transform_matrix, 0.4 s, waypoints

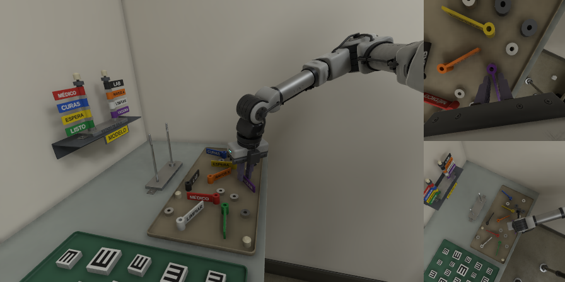R 634 52 30, 16 -5 -99, -31 -95 0, 18. Camera 256 467 381, 73 -57 -38, -63 -78 -5
matrix: 0.939 -0.306 0.158 0.634 -0.303 -0.952 -0.048 0.052 0.165 -0.003 -0.986 0.030; gripper: 0.018

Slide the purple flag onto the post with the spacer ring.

matrix: 0.939 -0.307 0.158 0.634 -0.303 -0.952 -0.048 0.051 0.165 -0.003 -0.986 0.030; gripper: 0.000
